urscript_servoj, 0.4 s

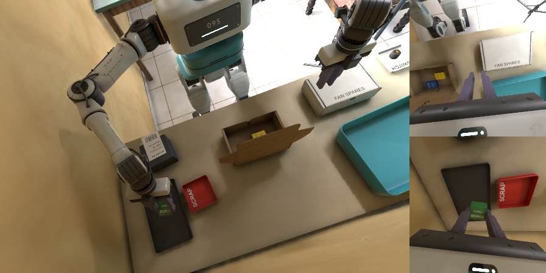R joints 105 51 -108 73 -91 71 -144, 627 -410 91, 33 -8 -94, 25 97 0, 44. L joints 128 44 -114 92 117 -94 38, 470 255 205, -1 0 -100, 7 100 0, 22. Torso joints 293. Base. Camera 753 -166 846, -39 -2 -92, 35 92 -17
servoj([1.8297, 0.8955, -1.8762, 1.2695, -1.5913, 1.2372, -2.5048]) # right
rq_move(167) # right
servoj([2.2318, 0.7734, -1.9822, 1.5996, 2.0370, -1.6390, 0.6711]) # left
rq_move(212) # left
set_torso([0.293])
set_base([0.000, 0.000, 0.0000])

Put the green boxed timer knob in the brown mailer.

servoj([1.9294, 0.9362, -1.9143, 1.6282, -1.6365, 1.2901, -2.2337]) # right
rq_move(170) # right
